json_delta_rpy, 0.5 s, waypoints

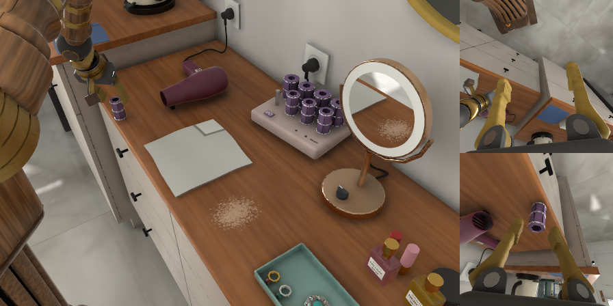R 546 -57 77, 40 2 -92, -6 100 0, 47. L 398 181 275, 0 0 -100, 0 100 0, 100. Camera -177 -562 622, 71 19 -68, 23 -97 -4

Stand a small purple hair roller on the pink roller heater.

{"right": {"position": {"x": 5.6, "y": 1.8, "z": -20.9}, "rotation": {"roll": 0.0, "pitch": -0.2, "yaw": 0.0}}, "left": {"position": {"x": -0.2, "y": 0.1, "z": 0.0}}}
